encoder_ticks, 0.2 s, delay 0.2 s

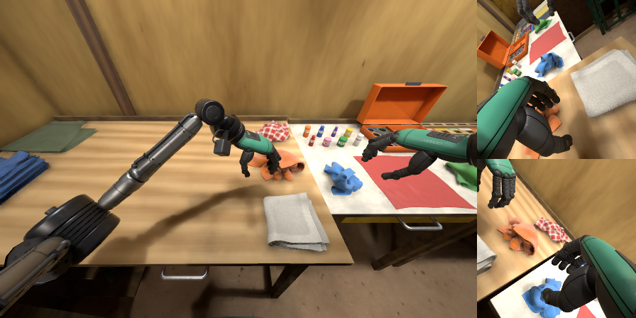R joints 111 108 -94 128 102 -44 -13, 445 -339 992, 26 14 -96, 84 46 30, 40, tips 15 20 124, 21 74 125, 4 75 125, -12 75 122, -28 77 109. L joints 64 19 -47 97 73 -80 -23, 486 -60 929, 1 -10 -100, -13 99 -10, 55, tips 15 -11 124, 21 -82 125, 4 -81 125, -12 -82 122, -27 -85 109. Torso joints 206. Base. Head 0 32. Camera 165 0 1261, 75 0 -66, 0 -100 0
3307,3280,979,3499,3207,1551,1898,40,15,20,124,21,74,125,4,75,125,-12,75,122,-28,77,109,2776,2264,1512,3155,2883,1141,1785,55,15,-11,124,21,-82,125,4,-81,125,-12,-82,122,-27,-85,109,206,0,0,2048,2049,2407

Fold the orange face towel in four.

3307,3280,979,3499,3207,1551,1898,40,15,19,124,21,74,125,4,75,125,-12,75,122,-28,77,109,2807,2264,1538,3042,2904,1141,1710,55,15,-12,124,21,-82,125,4,-82,125,-12,-82,122,-27,-85,109,206,0,0,2048,2048,2408
